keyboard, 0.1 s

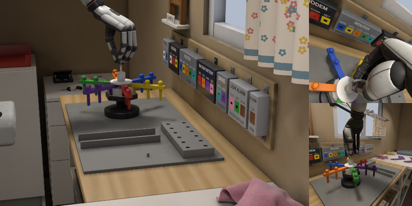R -122 363 1829, 0 100 0, 98 0 -17, 3, tips 21 54 177, 30 78 178, 5 77 178, -18 72 173, -39 75 155. Base. Camera 583, 0 28 96, 100 0 0

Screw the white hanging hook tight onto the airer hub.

> d1 e6 x2
